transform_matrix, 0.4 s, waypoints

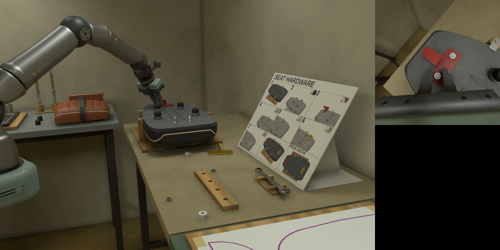R 807 153 120, 51 8 -86, 17 -99 1, 21. Base. Camera -273 -1050 418, 70 67 -25, 68 -73 -4
matrix: 0.845 0.167 0.508 0.807 0.147 -0.986 0.079 0.153 0.514 0.009 -0.858 0.120; gripper: 0.021
base: 0.000 0.000 0.000

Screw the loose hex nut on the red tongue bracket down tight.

matrix: 0.645 0.655 0.393 0.807 0.562 -0.755 0.338 0.153 0.518 0.003 -0.855 0.122
